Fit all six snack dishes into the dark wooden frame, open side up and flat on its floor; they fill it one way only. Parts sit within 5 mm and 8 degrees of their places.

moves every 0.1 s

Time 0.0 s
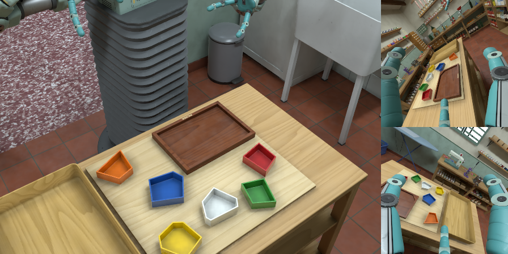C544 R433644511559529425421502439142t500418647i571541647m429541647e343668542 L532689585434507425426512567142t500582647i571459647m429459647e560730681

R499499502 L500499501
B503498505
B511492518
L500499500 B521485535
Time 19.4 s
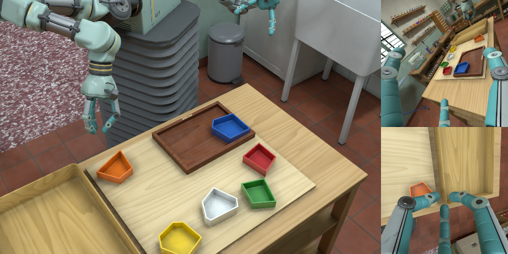C544 R436704457488588455401486498020t500482646i516510646m484509647e376635503 L559689584463507407408512537142t500582647i571459647m429459647e553730685

R483533513507523489500e483540497
R488532514507522490500e485540496
R493531514507520491500e490538494
R497529514507518492500e493536493
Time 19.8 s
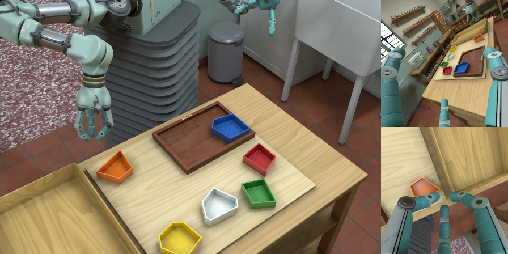C544 R430716461489593466403498525020t500482646i516510646m484509647e371648503 L559689584463507407408512537142t500582647i571459647m429459647e553730685

R500528513507516493500e497534492
R502525513506514494500e498531493
R504523512506513495500e500529492
R505520512505512495500e501526493
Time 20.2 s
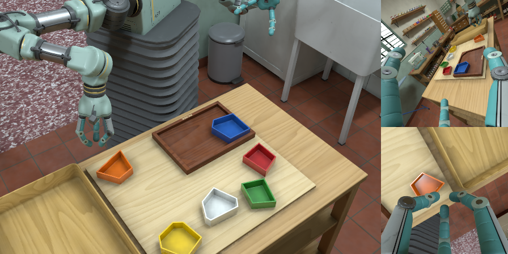C544 R431725465491596474409502540020t500482646i516510646m484509647e369658501 L559689584463507407408511537142t500582647i571459647m429459647e553730684

R506517511505510496500e502523493
R506515510504509496500e503519494
R506512509504507497500e503518494
R505510508503507498500e504515494
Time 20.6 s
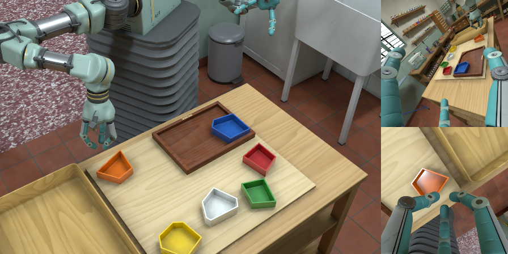C544 R432731468493598480413504550020t500482646i516510646m484509647e370664499 L559689584463507407408511537142t500582647i571459647m429459647e553730684

R504508507502505498500e502512496
R504506505502504499500e503510495
R503504504501503499500
hold
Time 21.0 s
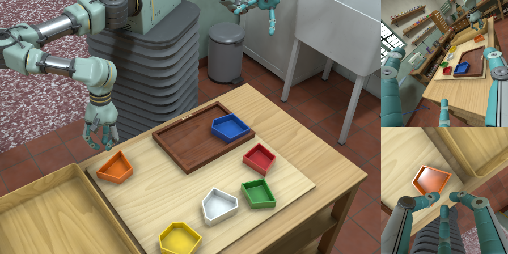C544 R434733469494598483416504554020t500482646i516510646m484509647e370668498 L559689584463507407408512537142t500582647i571459647m429459647e552729685

hold
R500499502
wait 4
R500498502
hold
hold
hold
